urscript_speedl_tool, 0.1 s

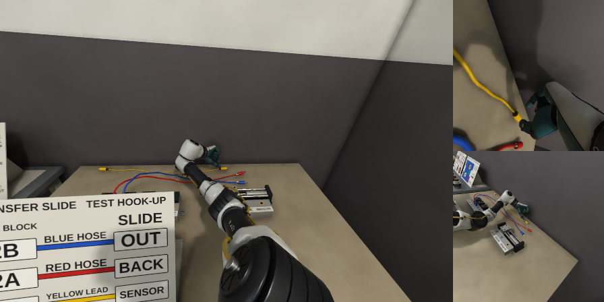R -9 520 729, 71 70 6, -9 0 100, 15, tips 14 26 124, 16 68 125, 6 44 73, -10 40 64, -22 40 57. Base. Head -67 29. Camera 562, 3 52 86, 100 -6 0

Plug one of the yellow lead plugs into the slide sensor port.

speedl(in_tool([0.000, 0.000, 0.000, 0.00, 0.00, 0.00]), a=5)
rq_move(212)
set_thumb([0.000, 0.000, 0.000])
set_index([0.000, 0.000, 0.000])
set_middle([0.001, -0.003, 0.018])
set_ring([0.000, 0.000, 0.000])
set_little([-0.008, 0.010, -0.015])
set_base([0.000, 0.000, 0.00])
set_head([0.00, 0.00])
